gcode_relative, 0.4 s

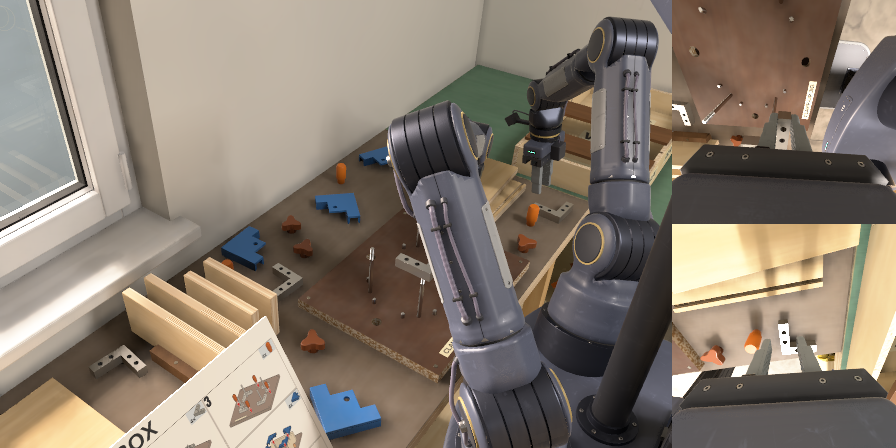R 313 -576 67, -14 1 -99, -9 -100 0, 36. L 324 -112 154, 0 14 -99, -100 1 0, 17. Base. Camera -63 738 908, 48 -64 -60, -80 -60 1

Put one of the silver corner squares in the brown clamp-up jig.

T2 G91 G1 X-0.4 Y-0.5 Z-78.4 A-0.1 B0.2 C-0.1 S6.2
